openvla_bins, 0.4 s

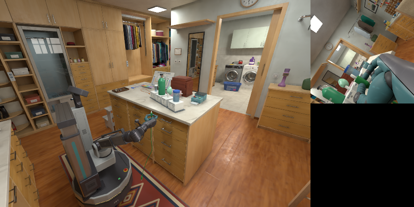R -31 86 1014, -3 -58 82, 100 -4 1, 0, tips 18 37 103, 19 61 104, 7 33 70, -8 29 64, -17 31 56. Base. Camera 1475, -3 -92 -39

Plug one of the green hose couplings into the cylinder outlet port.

127 102 117 128 128 128 0 128 128 128 128 128 128 128 128 128 128 128 128 128 128 128 128 128 128
